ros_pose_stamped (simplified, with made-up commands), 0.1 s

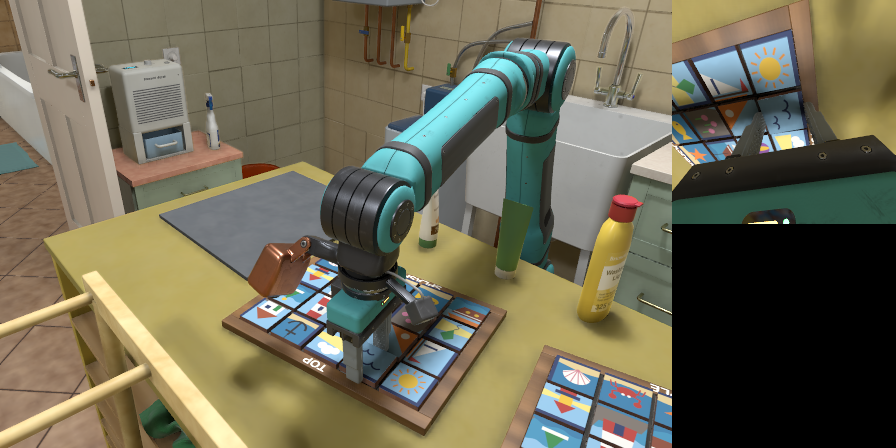R 791 142 31, -8 -2 -100, 98 20 -8, 54. Camera 1180 494 507, -60 -64 -47, -73 68 1
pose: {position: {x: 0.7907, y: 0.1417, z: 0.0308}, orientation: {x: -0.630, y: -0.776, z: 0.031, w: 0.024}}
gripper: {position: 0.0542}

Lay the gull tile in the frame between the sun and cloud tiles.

pose: {position: {x: 0.7912, y: 0.1423, z: 0.0294}, orientation: {x: -0.630, y: -0.776, z: 0.031, w: 0.024}}
gripper: {position: 0.0443}
